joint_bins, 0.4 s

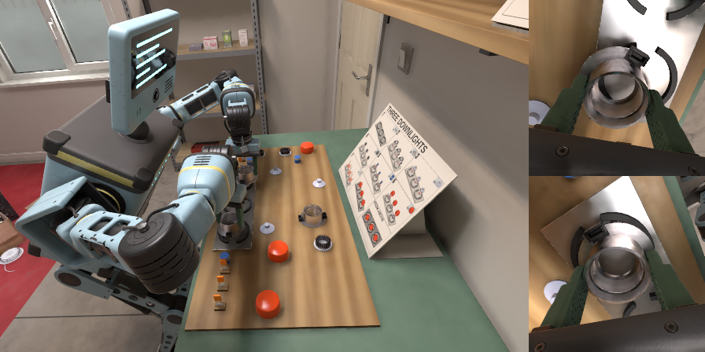R joints 145 36 -97 126 107 -85 15, 393 -120 70, -1 -1 -100, -96 29 0, 57. L joints 144 34 -96 119 -73 87 -9, 424 114 79, -1 0 -100, -100 4 1, 57. Torso joints 287. Base. Camera 552 -724 643, -6 82 -57, 100 2 -8

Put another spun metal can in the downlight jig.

128 128 128 128 128 128 128 108 136 133 122 146 132 121 190 109 129 128 128 128
